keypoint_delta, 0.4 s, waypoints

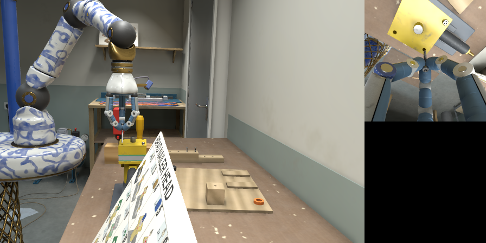R -166 171 834, 0 100 -1, 19 -1 -98, 1, tips 0 -9 145, 8 5 145, -7 4 145. Base. Camera 400, 1 18 98, 100 -3 0

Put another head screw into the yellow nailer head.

R496503504507499493505499502t500502499i498499498m503499499
